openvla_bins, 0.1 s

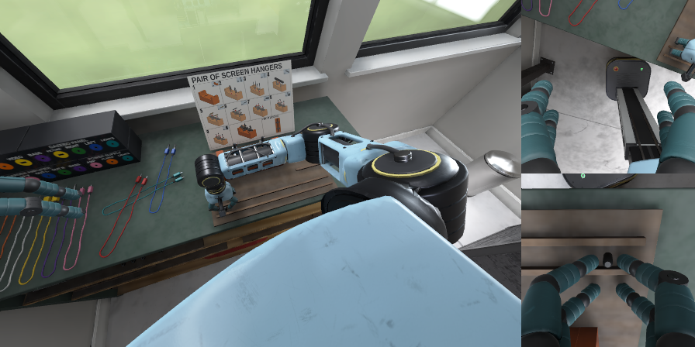R -134 109 640, 0 52 85, -95 26 -16, 18, tips 18 -17 131, 19 17 131, -19 17 131, -19 -17 131. L -343 78 246, 0 52 85, 81 -50 31, 112, tips 19 66 131, 19 -66 131, -19 -66 131, -19 66 131. Base. Head -36 58. Camera 630, 0 -52 -85

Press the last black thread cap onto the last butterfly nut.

128 128 128 128 128 128 21 128 128 128 128 128 128 128 128 128 128 128 128 128 128 128 128 128 128 255 128 128 128 128 128 128 128 128 128 128 128 128 128 128 128 128 128
